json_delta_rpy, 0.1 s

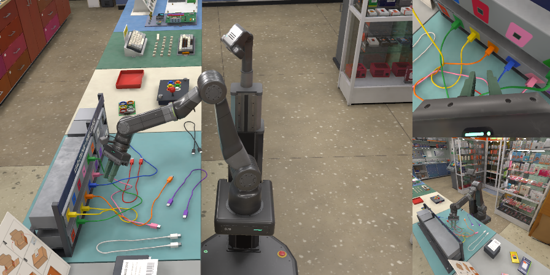R 193 -547 116, 43 -37 -82, -65 -76 0, 23. Base. Camera 1596 -13 1228, -83 -8 -54, -8 100 -3

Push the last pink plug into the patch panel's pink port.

{"arm": {"position": {"x": 8.8, "y": 10.8, "z": -3.3}, "rotation": {"roll": 0.4, "pitch": 0.5, "yaw": 7.4}}}
